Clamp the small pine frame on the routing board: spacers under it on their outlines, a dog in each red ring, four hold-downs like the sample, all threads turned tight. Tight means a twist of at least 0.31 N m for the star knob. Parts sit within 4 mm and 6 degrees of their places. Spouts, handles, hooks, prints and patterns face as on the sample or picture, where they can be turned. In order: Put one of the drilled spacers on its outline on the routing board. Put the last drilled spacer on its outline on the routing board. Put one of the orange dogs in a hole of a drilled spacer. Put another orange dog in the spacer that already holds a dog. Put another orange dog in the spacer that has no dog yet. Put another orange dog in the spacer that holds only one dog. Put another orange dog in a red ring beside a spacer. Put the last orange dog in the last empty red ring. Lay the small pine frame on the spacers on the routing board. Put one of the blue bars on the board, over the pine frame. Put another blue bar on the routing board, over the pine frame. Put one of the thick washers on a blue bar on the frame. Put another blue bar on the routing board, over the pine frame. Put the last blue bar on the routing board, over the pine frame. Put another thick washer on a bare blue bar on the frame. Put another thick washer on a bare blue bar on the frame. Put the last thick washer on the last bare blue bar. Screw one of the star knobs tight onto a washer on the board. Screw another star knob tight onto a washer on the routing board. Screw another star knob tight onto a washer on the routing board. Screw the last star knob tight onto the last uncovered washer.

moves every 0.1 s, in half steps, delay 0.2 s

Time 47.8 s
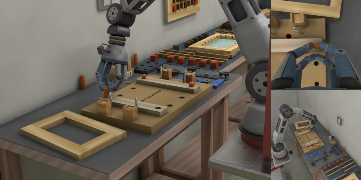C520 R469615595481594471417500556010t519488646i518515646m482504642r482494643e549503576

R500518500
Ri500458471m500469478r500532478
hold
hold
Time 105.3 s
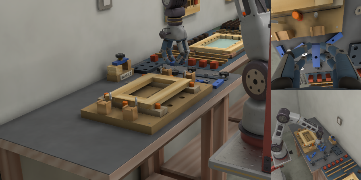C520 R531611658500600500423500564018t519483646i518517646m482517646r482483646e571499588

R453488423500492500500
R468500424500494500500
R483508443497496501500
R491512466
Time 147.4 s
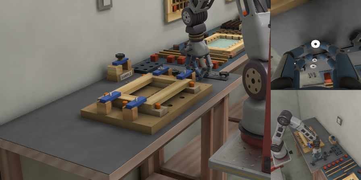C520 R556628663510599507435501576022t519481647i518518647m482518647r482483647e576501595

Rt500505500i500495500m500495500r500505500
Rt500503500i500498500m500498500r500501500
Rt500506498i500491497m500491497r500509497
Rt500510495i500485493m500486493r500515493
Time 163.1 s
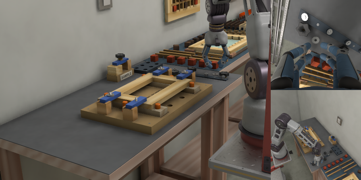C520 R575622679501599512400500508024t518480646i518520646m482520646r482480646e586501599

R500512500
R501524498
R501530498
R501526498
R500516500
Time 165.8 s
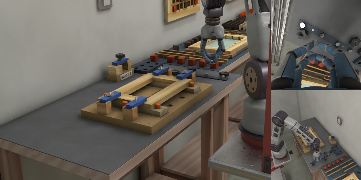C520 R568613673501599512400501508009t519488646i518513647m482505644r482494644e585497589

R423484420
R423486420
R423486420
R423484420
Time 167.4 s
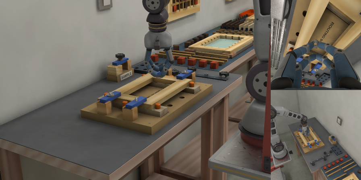C520 R511603600502599513400501507009t519488646i518513647m482505644r482494644e583491558

R446502403
R448502406
R454504416
R465508438
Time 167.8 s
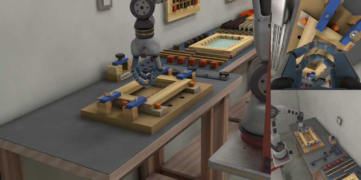C520 R500603579502599513400501507009t519488646i518513647m482505644r482494644e578492556

R479514464
R491508484
hold
R500500500
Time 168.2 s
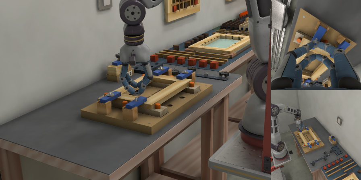C520 R492605565502599513400501507009t519488646i518513647m482505644r482494644e572493554

hold
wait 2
R498502499
R498504499
R497508501
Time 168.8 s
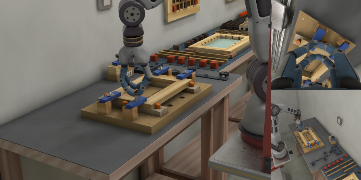C520 R492605565502599512400501507009t519488646i518513647m482505644r482494644e571493554

R500510500
R500512500
R500512500
R500512500
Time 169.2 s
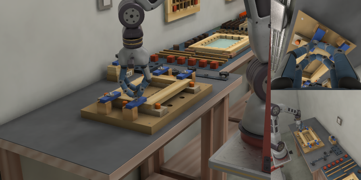C520 R492607565502599512400501507009t519488646i518513647m482505644r482494644e570493554

R500510500
R500506500
hold
hold
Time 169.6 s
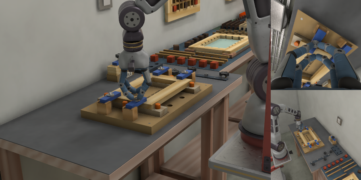C520 R492609565502599512400501507009t519488646i518513647m482505644r482494644e569493554

Ri500477489
Rt500509495i500485492m500493496r500507496
Rt500496499i500501498m500509501r500492501
Rt500487500i500512500m500519503r500481503
Rt500486501i500515501m500519503r500481503
R502496501t500490501m500514502
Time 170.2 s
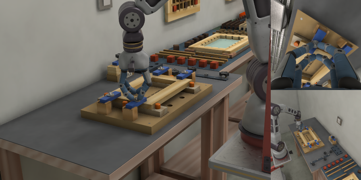C520 R492609565502599512400501507010t519486646i518512646m482507644r482493644e568493554

R502488508t500497500i500505500
R504478518
R508476548500496500500
R513480577500488500500
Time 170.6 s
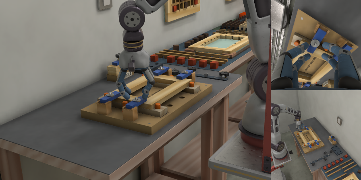C520 R492608565502599512400501507036t519473647i518526646m482525647r482475647e569493554

R518488598499476497500
R520490606497466496500
R523492610497460496500
R523492610497456496500
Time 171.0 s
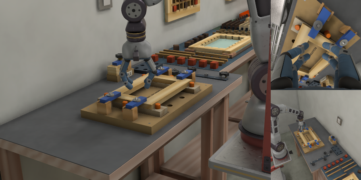C520 R495604579501599511400501498036t519474646i518526646m482526647r482474647e573492557

R521494609498454495500
R521494609498454495500
R523494610497454496500
R525494609497454496500
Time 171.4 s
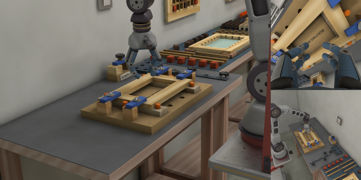C520 R499602602501600508405504468036t519474646i518526646m482526647r482474647e573493562

R531498607497452496500
R537502604497452496500
R543506602498454499500
R545506602498454499500
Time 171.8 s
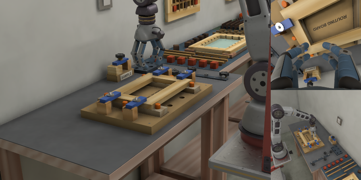C520 R505601625501600505422504438036t519474646i518526646m482526647r482474647e570494571

R549508599499454497500
R552510598499454497500
R553512596498454499500
R553514596496454498500
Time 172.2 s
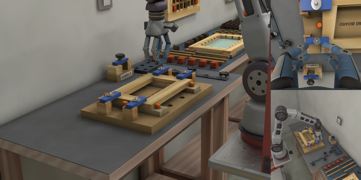C520 R513602644500600503443503418036t519474646i518526646m482526647r482474647e569497581

R553518596498456499500
R550526593498458499500
R540546574498470499500
R525564550500482500500
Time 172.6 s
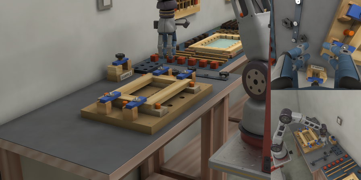C520 R525606667500600500476500403036t519474646i518526646m482526647r482474647e569502594

R512560525502490501500
R505544507
R500522500
hold
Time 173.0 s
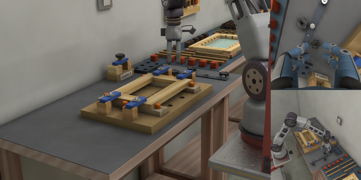C520 R531615678500600499492499400036t519474646i518526646m482526647r482474647e568507605

hold
hold
R499514497501484498500
R499530497501472498500
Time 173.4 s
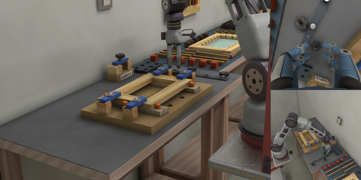C520 R531620678500600500493500400036t519474646i518526646m482526647r482474647e567508606

R499538497498474499500
R500534500500484500500
R500522500
hold
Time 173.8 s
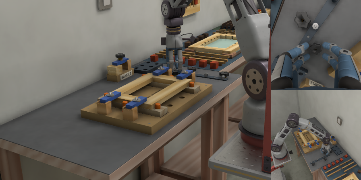C520 R531625678501600499508499400036t519474646i518526646m482526647r482474647e566510608

R500500500
hold
Rt500501500i500499500m500498500r500502500
Rt500504500i500496500m500495500r500505500
R502502501t500508500i500492500m500491500r500508500
Rt500510500i500490500m500489500r500510500
Rt500509500i500490500m500495500r500505500
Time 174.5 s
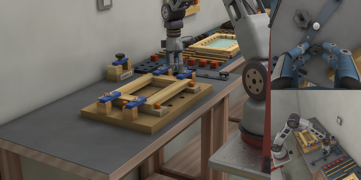C520 R531627678501600500510500401033t519475646i518525646m482524647r482476647e565510609

Rt500504500i500496500m500495500r500505500
Rt500502499i500497499m500495498r500505498
Rt500506497i500491496m500489496r500511496
Rt500507497i500489495m500487495r500512495
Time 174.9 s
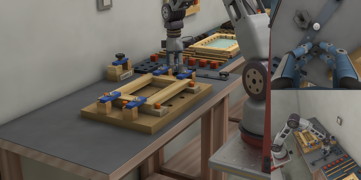C520 R532628678501600500510500400018t519483647i518517647m482518647r482483647e565510609

Rt499507497
Rt499507497
R500490500m500488495r500512495
R499478497t500508497i500490496
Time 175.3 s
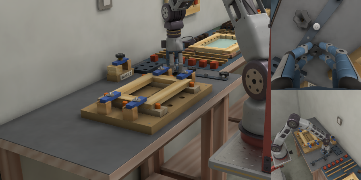C520 R532628678501600500510500400016t519484646i518516646m482516646r482484646e565510609

R496460491500496500500i500489496m500487495
R490448481500492500500
R480438457500484500500r500513495
R472438433498476499500i500488496m500486495
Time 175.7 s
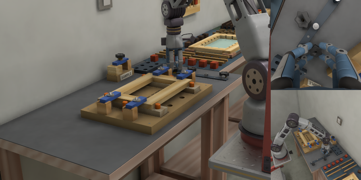C520 R531623677501600500511500401016t519484646i518516646m482516646r482485646e566509606

R467442418498472499500t499509497
R464448415499470502500t499509496i500487495m500485494r500514494
R463452412499470502500t499510496i500486495m500484494r500515494
R465456413498472499500
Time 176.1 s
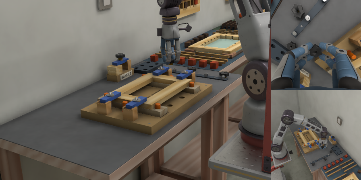C520 R526611665501600500526500403015t519484646i518516646m482515646r482485646e568502594

R465466418498476499500
R467480426499480502500
R480504453
R492522482498496499500
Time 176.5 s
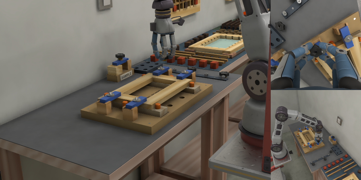C520 R519602649501600500543500410015t519484646i518516646m482515646r482485646e571497581

R499522497
hold
hold
hold
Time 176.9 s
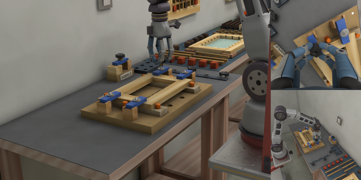C520 R516604641501600499550499413015t519484646i518516646m482515646r482485646e570496579

R499502502
R499504502
R499506502
R500508500
R500510500
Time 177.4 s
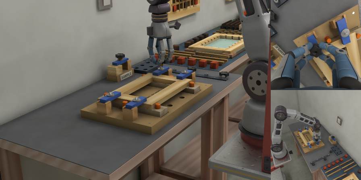C520 R516605641501600499550499413015t519484646i518516646m482515646r482485646e570496579

R500508500
R500506500
hold
hold
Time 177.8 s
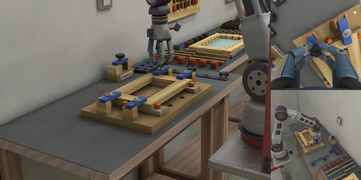C520 R516606641501600499550499413015t519484646i518516646m482515646r482485646e569497580

hold
R499500502502520501500
R499500502502544501500
R500500500500576500500
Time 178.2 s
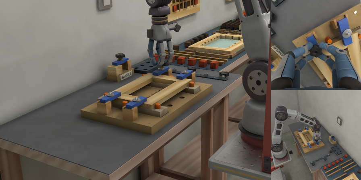C520 R516607641501600499548499413015t519485646i518516646m482516646r482485646e569497580

R500500500500604500500
R499500502500618500500
R499500502500622500500
R500500500500622500500
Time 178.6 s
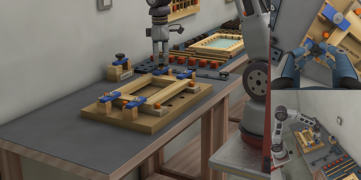C520 R516607641501600500490500400015t519484646i518516646m482516646r482485646e569497580

R500500500500622500500
R500500500500620500500
R499502502500620500500
R499502502501622498500
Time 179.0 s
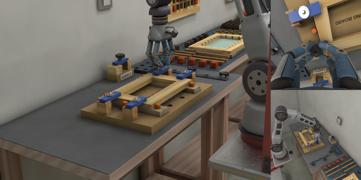C520 R516607641501600499417500444015t519484646i518516646m482516646r482485646e569497580

R500500500501622498500
R500500500500620500500
R500502500502620501500
R499502502500622500500
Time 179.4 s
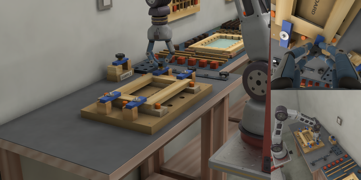C520 R516607641501600500404501528015t519484646i518516646m482515646r482485646e569497580

R499500502500622500500
R499500502500622500500
R500502500500620500500
R500502500500620500500
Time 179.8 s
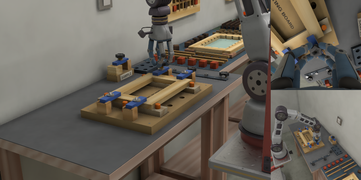C520 R516607641501600499450501587015t519484646i518515646m482515646r482485646e569497580

R500502500500622500500
R499502502501622498500
R499500502501622498500
R499500502500620500500
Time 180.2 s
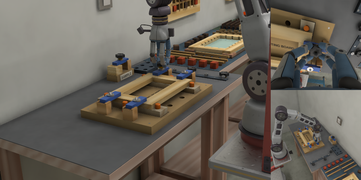C520 R516607641501600499545500590015t519484646i518515646m482515646r482485646e569497580

R499500502502620501500
R499498502500622500500
R499496502500622500500
R499496502500622500500t500510496i500486494m500484493r500514495
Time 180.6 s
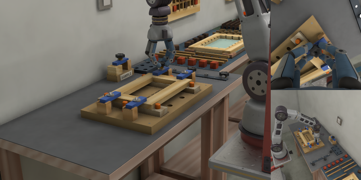C520 R516607641501600499597499524015t519484646i518515646m482515646r482485646e569497580

R499496502501612498500
R499496502500572500500
R499496502502528501500
hold
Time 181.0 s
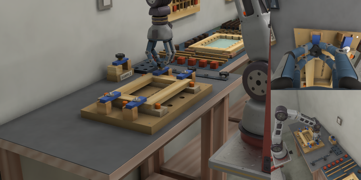C520 R516607641501600499584499445015t519484646i518515646m482515646r482485646e569497580

hold
R500500500500500500500
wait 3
R499496502500496500500t499509496i500488495m500487494r500512495
R499496502500492500500t500504499i500495498m500494498r500505498
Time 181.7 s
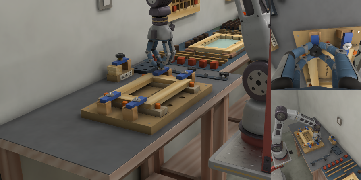C520 R516607641500600500580499440015t519484646i518515646m482515646r482485646e569497580

R499496502500482500500t500499500i500499500m500500501r500499500
R499496502500466500500i500499500m500501500
R499496502500432500500t500499500i500500499
R500498500500398500500t500499500i500500499m500500499r500499500
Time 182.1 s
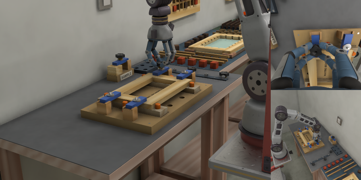C520 R516607641501600499584499446017t519484646i518517646m482516647r482484646e569497580

R500498500500382500500t500497500i500501499m500501499r500498500
R500500500500378500500t500494500i500505500m500507499r500493500
R499500502500378500500t499493500i500507500m500510500r500492500
R500500500500378500500m500510500r500494500
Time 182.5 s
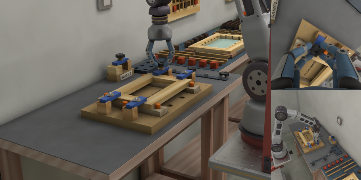C520 R516606641501600499600499507021t519482646i518519646m482518647r482482647e569497580

R500500500500378500500m500504500
R500500500500378500500m500500501
R500500500498380499500m500498500
R500500500498380499500
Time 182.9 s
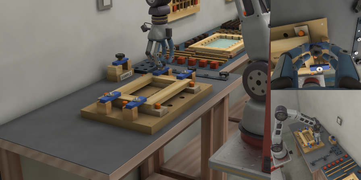C520 R516606641501600500558500581034t518475646i518525646m482527646r482475647e569497580

R500500500500378500500
R500500500499378502500
R500500500499378502500
R500502500500380500500
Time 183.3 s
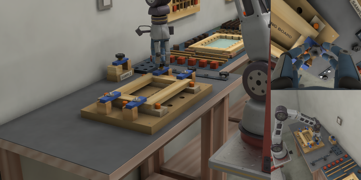C520 R516606641501600500475501597035t518475646i518526646m482526646r482474647e569497580

R501500498500380500500
R500500500500378500500
R500500500500378500500
R500500500500378500500
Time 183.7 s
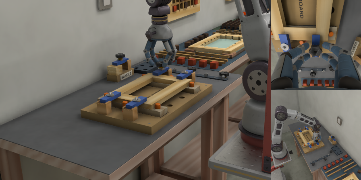C520 R516606641501600500415501552035t518475646i518526646m482526646r482474647e569497579

R500500500500378500500
R500500500500380500500
R500500500500380500500
R500500500500378500500
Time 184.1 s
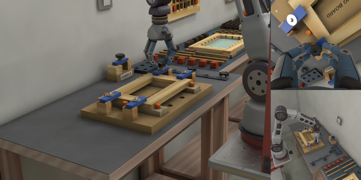C520 R516606641500600500410500457035t518475646i518526646m482526646r482474647e570496579

R500500500500378500500
R500500500500378500500
R500500500500378500500
R500500500500386500500
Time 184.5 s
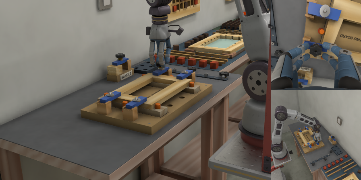C520 R516606641500600500475500403035t518475646i518526646m482526646r482474647e570497580

R500500500500428500500
R500500500500472500500
hold
hold
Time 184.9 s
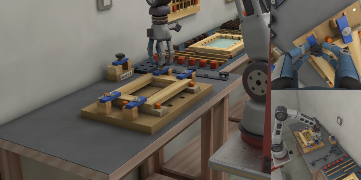C520 R516606641500600499548499412035t518475646i518526646m482526646r482474647e569497580

hold
hold
R502500501
hold
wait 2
